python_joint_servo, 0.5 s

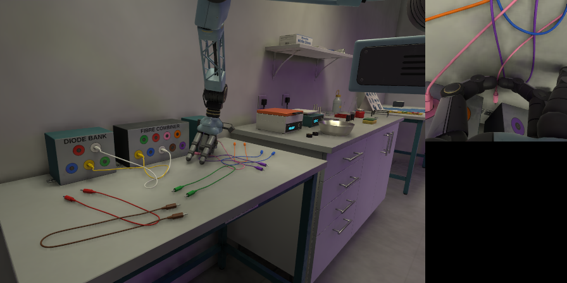R joints -18 74 -41 91 -102 -44 8, 779 -112 4, 11 6 -99, -31 95 3, 1, tips 0 -10 158, 30 125 156, 0 15 159, -30 122 159. Torso joints 709. Camera 67 702 330, 62 -74 -24, -76 -65 2
arm.servo_j([-0.311, 1.299, -0.723, 1.586, -1.776, -0.760, 0.146])
arm.gripper.move(0.001)
arm.move_thumb(0.000, -0.010, 0.158)
arm.move_index(0.030, 0.125, 0.156)
arm.move_middle(0.000, 0.015, 0.159)
arm.move_ring(-0.030, 0.122, 0.159)
torso.move(0.709)

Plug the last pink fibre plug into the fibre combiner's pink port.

arm.servo_j([-0.311, 1.302, -0.722, 1.585, -1.774, -0.757, 0.146])
arm.gripper.move(0.000)
arm.move_thumb(0.000, -0.001, 0.153)
arm.move_index(0.030, 0.121, 0.161)
arm.move_middle(0.000, 0.002, 0.153)
